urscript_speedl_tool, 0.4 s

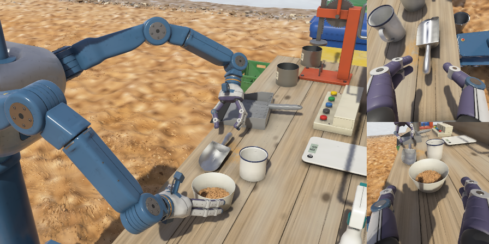R 14 689 842, 51 43 75, 83 0 -56, 126, tips 0 -75 146, 12 74 147, -12 74 147. L 138 699 1252, -17 72 -67, -87 20 45, 62, tips 0 40 146, 12 -39 147, -12 -39 147. Camera 768, -1 48 88, 100 3 0

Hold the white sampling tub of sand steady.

speedl(in_tool([-0.005, 0.007, 0.107, -0.01, 0.02, -0.01]), a=5) # right
rq_move(0) # right
set_thumb([0.000, 0.000, 0.000]) # right
set_index([0.000, 0.000, 0.000]) # right
set_middle([0.000, 0.000, 0.000]) # right
speedl(in_tool([-0.007, -0.004, 0.073, 0.03, -0.03, 0.00]), a=5) # left
rq_move(160) # left
set_thumb([0.000, -0.020, 0.000]) # left
set_index([0.000, 0.022, 0.001]) # left
set_middle([0.000, 0.022, 0.001]) # left
